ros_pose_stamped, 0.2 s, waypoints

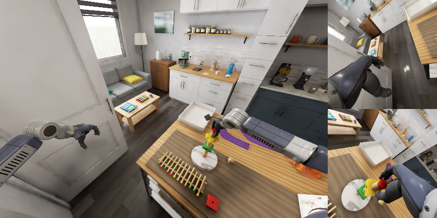R 567 -311 1198, -1 0 -100, 97 -25 -1, 37, tips 15 20 125, 24 73 126, 6 72 125, -10 42 59, -21 39 54. L 495 400 1212, 2 3 -100, -98 20 -1, 74, tips 15 -2 124, 24 -91 125, 7 -91 126, -10 -40 66, -21 -39 60. Base. Head 0 37. Camera 120 0 1711, 80 0 -61, 0 -100 0
right_pose: {position: {x: 0.5670, y: -0.3111, z: 1.1977}, orientation: {x: -0.789, y: -0.614, z: 0.004, w: 0.001}}
right_gripper: {position: 0.0372}
right_thumb: {thumb_x: 0.0146, thumb_y: 0.0202, thumb_z: 0.1246}
right_index: {index_x: 0.0237, index_y: 0.0725, index_z: 0.1258}
right_middle: {middle_x: 0.0062, middle_y: 0.0722, middle_z: 0.1254}
right_ring: {ring_x: -0.0097, ring_y: 0.0417, ring_z: 0.0589}
right_little: {little_x: -0.0213, little_y: 0.0392, little_z: 0.0536}
left_pose: {position: {x: 0.4952, y: 0.4001, z: 1.2124}, orientation: {x: -0.632, y: 0.775, z: 0.005, w: 0.017}}
left_gripper: {position: 0.0744}
left_thumb: {thumb_x: 0.0151, thumb_y: -0.0019, thumb_z: 0.1242}
left_index: {index_x: 0.0243, index_y: -0.0914, index_z: 0.1253}
left_middle: {middle_x: 0.0067, middle_y: -0.0911, middle_z: 0.1255}
left_ring: {ring_x: -0.0095, ring_y: -0.0399, ring_z: 0.0658}
left_little: {little_x: -0.0214, little_y: -0.0389, little_z: 0.0597}
base: {forward: 0.0000, left: 0.0000, turn_left: 0.000}
head: {pan: 0.001, tilt: 0.650}

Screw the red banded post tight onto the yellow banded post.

right_pose: {position: {x: 0.5676, y: -0.3116, z: 1.1985}, orientation: {x: -0.563, y: -0.826, z: 0.001, w: -0.001}}
right_gripper: {position: 0.0375}
right_thumb: {thumb_x: 0.0151, thumb_y: 0.0198, thumb_z: 0.1247}
right_index: {index_x: 0.0237, index_y: 0.0728, index_z: 0.1258}
right_middle: {middle_x: 0.0061, middle_y: 0.0726, middle_z: 0.1254}
right_ring: {ring_x: -0.0096, ring_y: 0.0391, ring_z: 0.0639}
right_little: {little_x: -0.0212, little_y: 0.0402, little_z: 0.0582}
left_pose: {position: {x: 0.4962, y: 0.4010, z: 1.2124}, orientation: {x: -0.635, y: 0.772, z: 0.005, w: 0.017}}
left_gripper: {position: 0.0739}
left_thumb: {thumb_x: 0.0152, thumb_y: -0.0015, thumb_z: 0.1242}
left_index: {index_x: 0.0242, index_y: -0.0916, index_z: 0.1253}
left_middle: {middle_x: 0.0066, middle_y: -0.0913, middle_z: 0.1255}
left_ring: {ring_x: -0.0096, ring_y: -0.0398, ring_z: 0.0658}
left_little: {little_x: -0.0216, little_y: -0.0389, little_z: 0.0593}
base: {forward: -0.0001, left: 0.0000, turn_left: 0.000}
head: {pan: 0.002, tilt: 0.650}
